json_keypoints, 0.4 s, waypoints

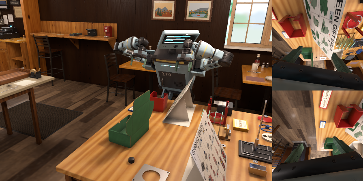R 465 -196 333, 52 1 -86, -21 97 -12, 100. L 466 189 339, 50 0 -86, 23 96 14, 100. Base. Camera 2098 593 759, -84 -41 -34, -44 90 1
{"right": {"points": [403.0, -196.5, 435.9, 477.5, -253.7, 340.3, 452.2, -137.7, 325.9]}, "left": {"points": [405.7, 189.0, 442.8, 479.8, 247.4, 347.4, 452.7, 131.5, 331.0]}, "base": [0.0, 0.0, 0.000]}

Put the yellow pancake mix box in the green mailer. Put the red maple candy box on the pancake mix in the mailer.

{"right": {"points": [402.4, -197.3, 436.1, 477.0, -254.3, 340.4, 451.6, -138.4, 326.2]}, "left": {"points": [405.6, 188.4, 443.2, 479.5, 246.8, 347.6, 452.4, 130.9, 331.3]}, "base": [9.5, 43.2, 0.079]}
